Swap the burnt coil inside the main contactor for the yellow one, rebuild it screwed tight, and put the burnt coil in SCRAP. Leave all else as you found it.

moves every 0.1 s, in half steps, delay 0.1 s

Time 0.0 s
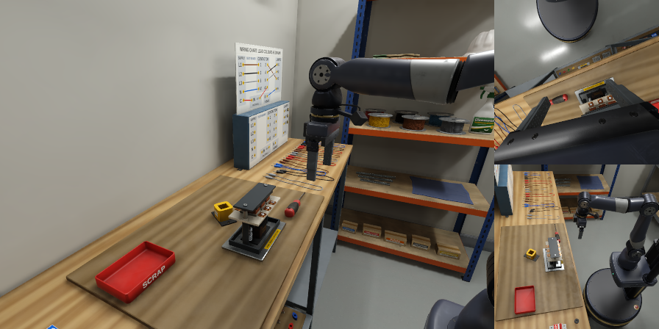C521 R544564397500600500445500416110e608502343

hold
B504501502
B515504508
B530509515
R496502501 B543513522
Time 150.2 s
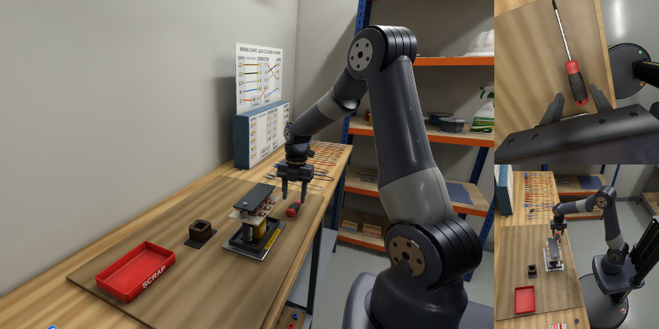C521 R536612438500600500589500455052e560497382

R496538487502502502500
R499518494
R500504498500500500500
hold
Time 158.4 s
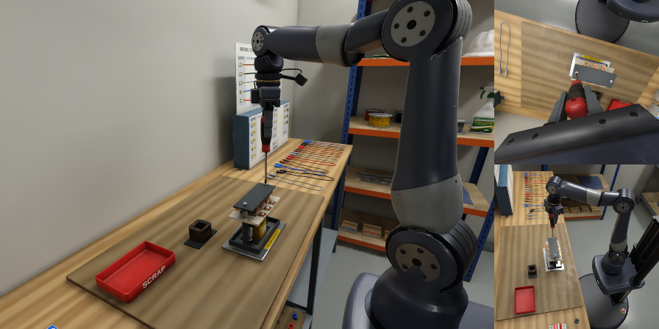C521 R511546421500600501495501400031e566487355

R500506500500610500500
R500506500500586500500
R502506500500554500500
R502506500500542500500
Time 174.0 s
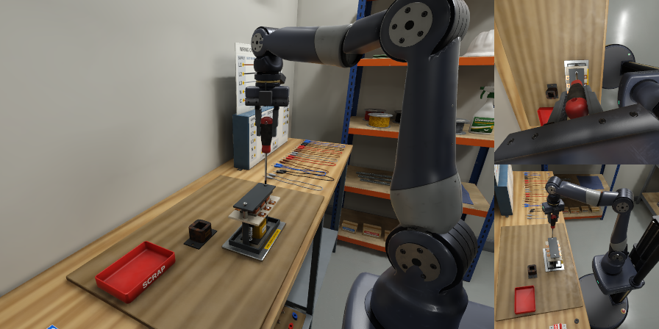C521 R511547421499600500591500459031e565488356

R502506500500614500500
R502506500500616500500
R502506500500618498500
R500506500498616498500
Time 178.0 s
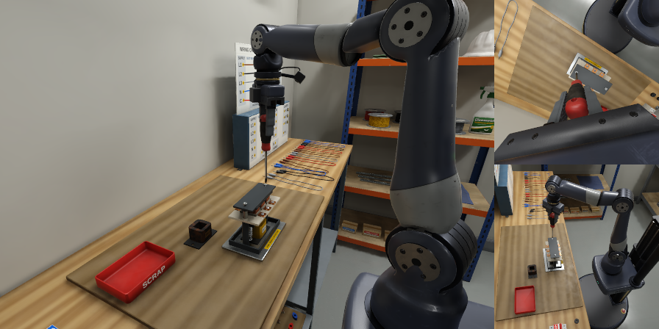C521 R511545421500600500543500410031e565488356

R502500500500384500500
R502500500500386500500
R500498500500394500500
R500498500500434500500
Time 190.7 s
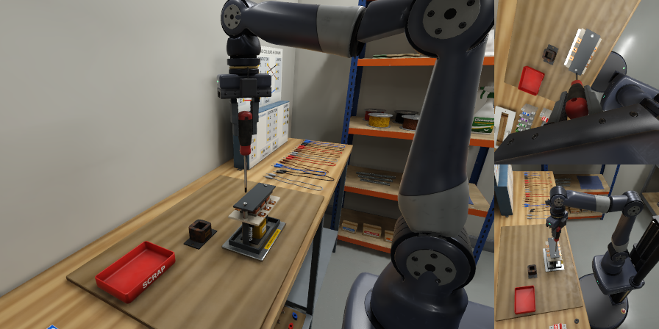C521 R497540391501600500597500526031e568486347

R500530502
R500528500
R500524500500508502500
R502512500500548502500
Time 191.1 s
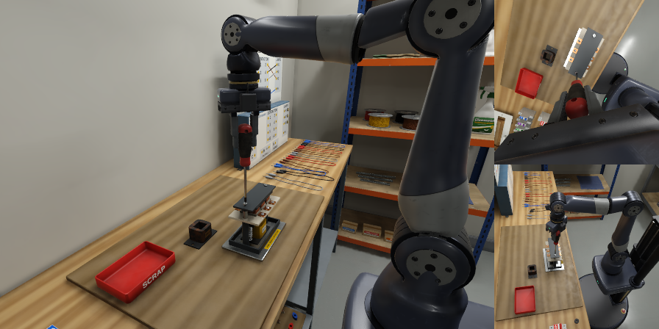C521 R496546392500600500597500524032e568486346

R502508502500592500500
R500508502498612498500
R500508500500616498500
R502508500500614500500
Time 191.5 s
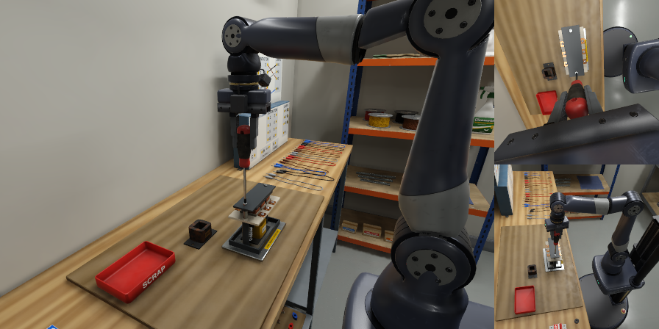C521 R496546391500600500586500450031e568486346

R502508500500616500500
R502508500498616500500
R500506500498616498500
R500506500498616498500
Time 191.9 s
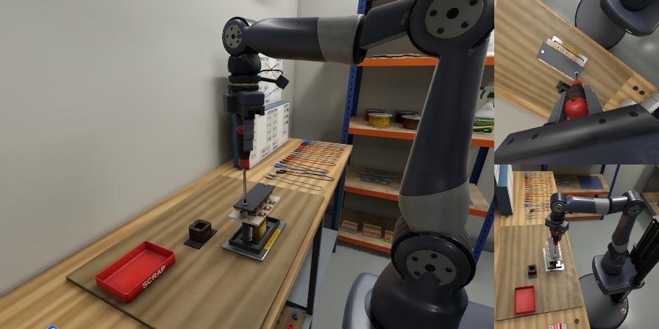C521 R497546391500600500528500404031e568486346

R502506500500618500500
R502506500500618500500
R500506500498616500500
R500506500498616498500
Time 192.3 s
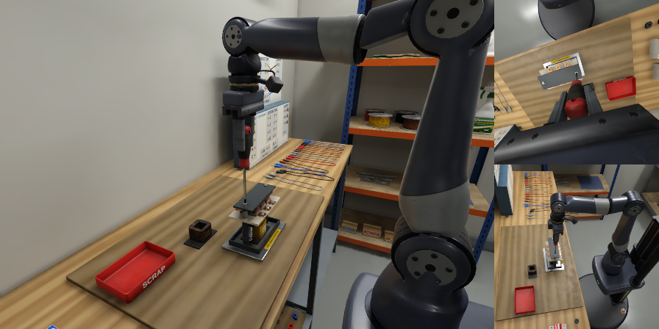C521 R496546391500600500435500424031e568486346

R500506500498614500500
R502506500498616500500
R500506500498616500500
R500506500498614500500
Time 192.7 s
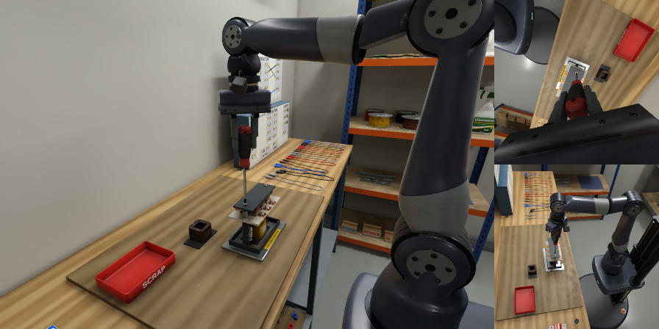C521 R496546392500600500400500500031e568486347

R500506500498616500500
R500506500500616500500
R500504500500608500500
R500496500498568500500
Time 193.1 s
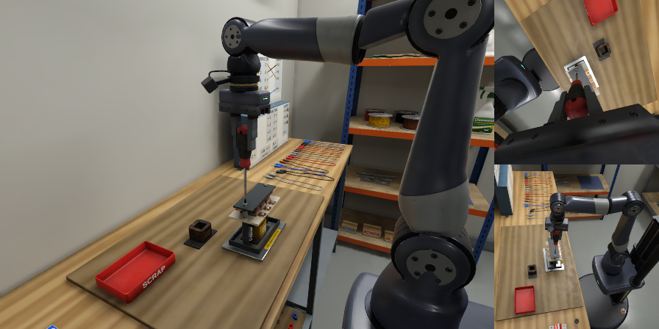C521 R496546391500600500434500575031e568486347

R502488500498516500500
R502488500500456500500
R502494500500410500500
R500496500500390500500
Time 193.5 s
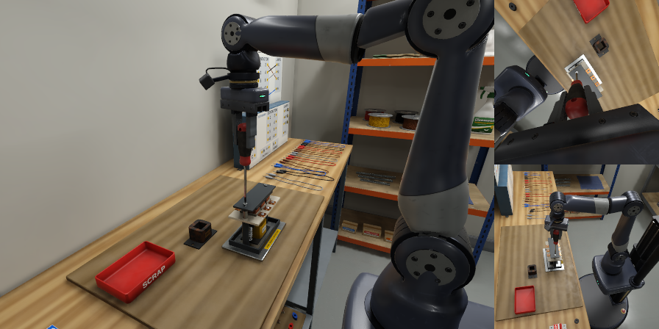C521 R496545392500600500424500564031e568486347

R500498500500386500500
R502498500500386500500
R502500500500386500500
R502500500500384500500
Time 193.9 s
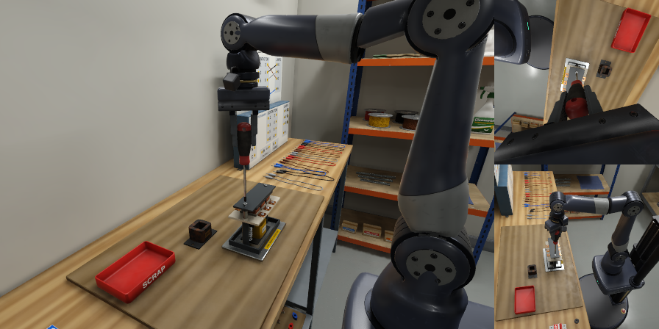C521 R496545392500600500404500473031e568486347

R502498500500386500500
R502498500500386500500
R502498500500384500500
R502500500500386500500
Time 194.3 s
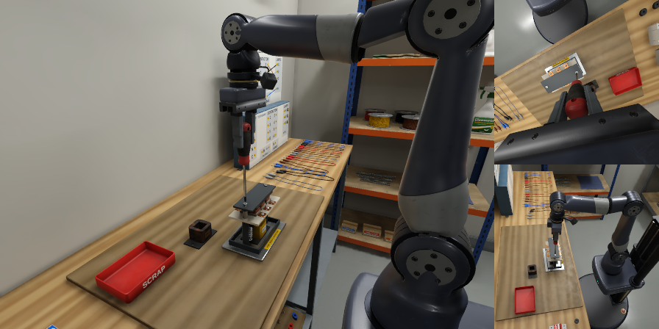C521 R496545392500600500458500409031e568486347

R502500500500384500500
R502500500500386500500
R502498500500388500500
R502498500500386500500
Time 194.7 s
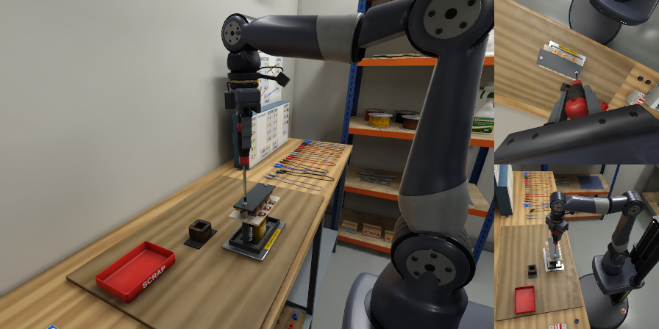C521 R496545392500600500542500409031e568486346

R502498500500382500500
R502500500500386500500
R500500502502386500500
R500498502502386500500
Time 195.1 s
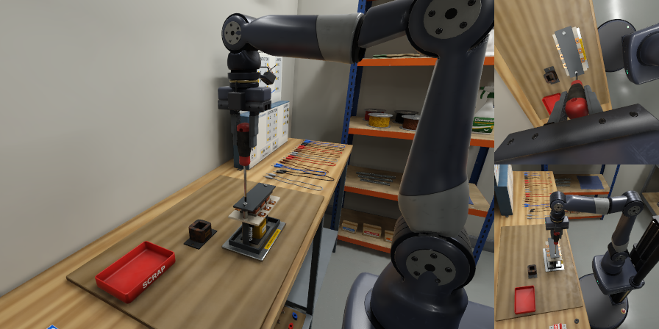C521 R496545392500600500597500475031e568486346

R502498500500392500500
R502498500500434500500
R502500500500478500500
hold
